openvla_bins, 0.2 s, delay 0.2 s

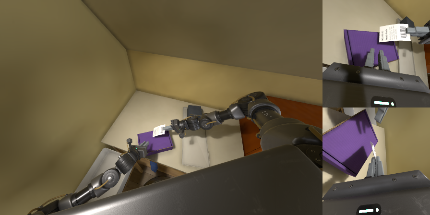R 24 153 767, -87 26 42, -49 -58 -65, 0. L -104 244 730, 36 -18 91, 92 -6 -38, 13. Base. Camera 875, 0 -62 -78

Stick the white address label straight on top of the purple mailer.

126 141 139 128 120 119 1 125 126 129 126 132 127 30 128 128 128
